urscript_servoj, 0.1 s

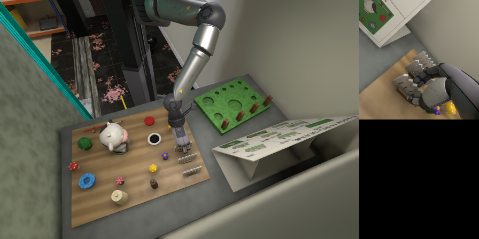R joints 102 24 -52 103 -37 40 78, 282 -567 52, 0 0 -100, 46 -89 0, 23, tips 13 22 104, 20 58 105, 5 58 105, -8 34 55. Torso joints 825. Base. Camera 309 -852 702, -8 53 -84, 99 17 1
servoj([1.7730, 0.4128, -0.9078, 1.8062, -0.6454, 0.6984, 1.3631])
rq_move(181)
set_thumb([0.013, 0.022, 0.104])
set_index([0.020, 0.058, 0.105])
set_middle([0.005, 0.058, 0.105])
set_ring([-0.008, 0.034, 0.055])
set_torso([0.825])
set_base([0.000, 0.000, 0.0000])

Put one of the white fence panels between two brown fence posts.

servoj([1.7738, 0.4140, -0.9090, 1.8066, -0.6471, 0.6997, 1.3628])
rq_move(208)
set_thumb([0.013, 0.026, 0.104])
set_index([0.020, 0.054, 0.105])
set_middle([0.005, 0.053, 0.105])
set_base([0.000, 0.000, 0.0005])
